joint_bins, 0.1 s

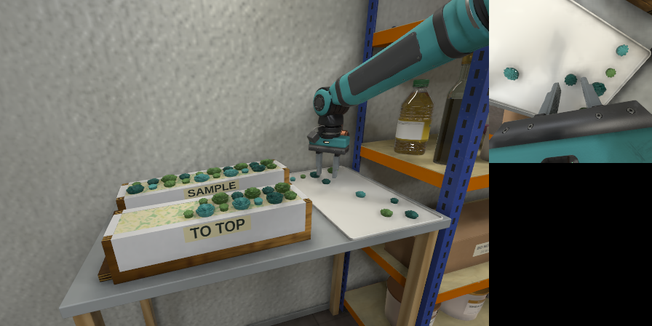R joints -7 20 94 0 66 58, 824 100 40, 0 0 -100, 77 64 0, 39. Camera 184 507 334, 92 -20 -33, -23 -97 -5

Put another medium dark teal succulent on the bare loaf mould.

128 129 129 128 126 128 91
